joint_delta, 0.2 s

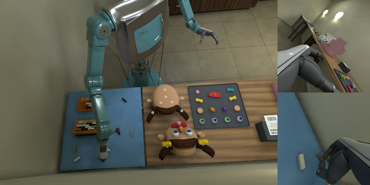R joints 14 33 11 70 -4 -60 14, 423 -634 44, -23 -36 -91, 84 -55 0, 2, tips 18 34 106, 19 58 108, 6 44 67. L joints -36 41 -7 83 38 47 92, 302 410 79, 77 -63 0, -63 -77 2, 96, tips 15 12 123, 21 -106 124, 4 -106 125. Torso joints 437. Base. Camera 648 -445 1114, -33 20 -92, 63 77 -6

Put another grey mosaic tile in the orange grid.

R395515552669534404498498t500505498i501496498m500500498 B500500500
